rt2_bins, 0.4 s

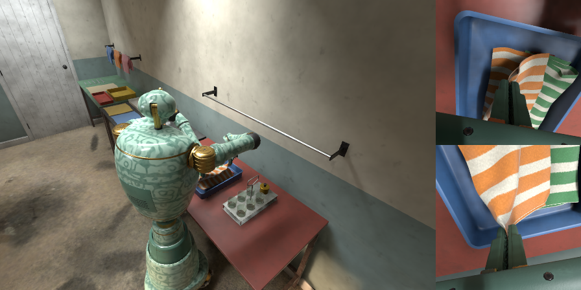R 525 -189 116, 14 -2 -99, 43 90 4, 3. L 306 -84 120, 14 -2 -99, 43 90 5, 3. Base. Camera -656 -632 1084, 76 35 -55, 43 -90 2

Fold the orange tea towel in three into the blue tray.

0 123 117 118 140 122 128 255 123 117 117 138 122 128 255 128 128 128
